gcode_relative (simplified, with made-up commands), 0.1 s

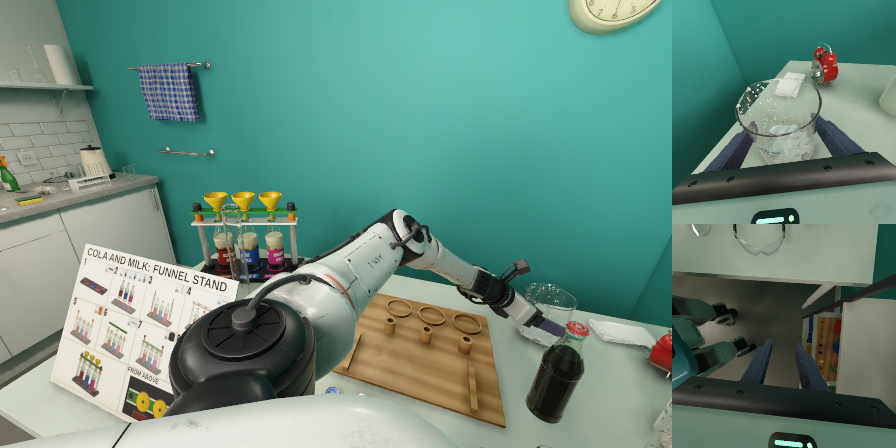R 377 -190 197, 12 17 -98, 81 -59 0, 42. L 711 549 55, 86 -4 -50, -4 -100 0, 102. Base. Head 80 23. Camera 86 91 551, 16 91 -39, 98 -17 0

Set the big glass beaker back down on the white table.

T2 G91 G1 X0.0 Y0.0 Z-2.5 A0.0 B0.0 C0.0 S91.8
